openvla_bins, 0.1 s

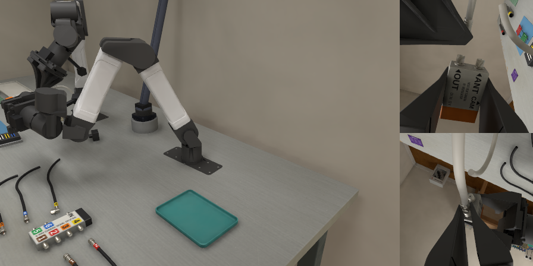R -475 -130 943, -60 80 -4, 80 59 -13, 11. L -500 -93 911, -81 -35 47, -8 87 49, 44. Camera 495, 0 -91 -42

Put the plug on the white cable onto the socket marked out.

127 129 127 128 128 128 3 128 128 128 128 128 128 117
